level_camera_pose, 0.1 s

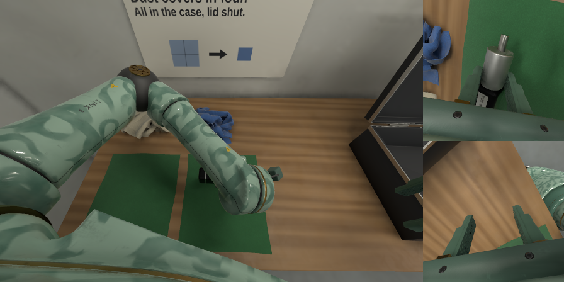R 378 320 75, 0 100 0, -39 0 -92, 58. L 53 441 189, 0 88 47, -2 47 -88, 34. Base. Head 17 54. Camera 513, 0 81 58, 100 0 0
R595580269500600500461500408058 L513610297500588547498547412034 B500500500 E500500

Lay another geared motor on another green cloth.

L514613294499592539498539408025
